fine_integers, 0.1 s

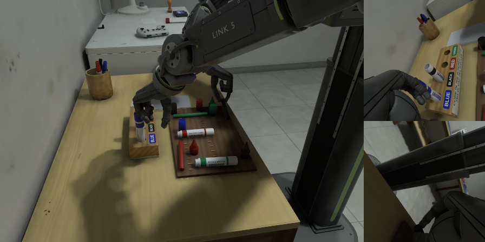R 309 -57 788, 5 48 -88, -99 14 2, 1, tips 13 30 104, 13 50 105, 5 37 58, -8 34 52, -17 34 47. L 535 162 868, 0 1 -100, -71 71 0, 31, tips 13 -18 104, 20 -61 106, 6 -61 105, -8 -34 56, -18 -32 50. Base. Camera 555 682 1195, -13 -83 -54, -99 16 -1
30891,-5671,78802,-17891,20688,4846,117,1261,2973,10393,1315,5016,10488,535,3683,5758,-813,3392,5163,-1742,3380,4669,53548,16247,86767,-12050,28991,98,3069,1264,-1793,10450,2023,-6150,10562,566,-6093,10541,-791,-3352,5554,-1756,-3237,4985,0,0,0

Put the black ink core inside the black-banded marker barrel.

31153,-5191,81826,-14522,24231,4523,16,1343,3811,10116,1423,4225,10216,534,3684,5489,-814,3387,5005,-1745,3347,4508,53548,16263,86772,-12051,28991,93,3074,1209,-1798,10450,2017,-6179,10556,564,-6107,10546,-796,-3353,5556,-1738,-3238,4996,4,-1,-1
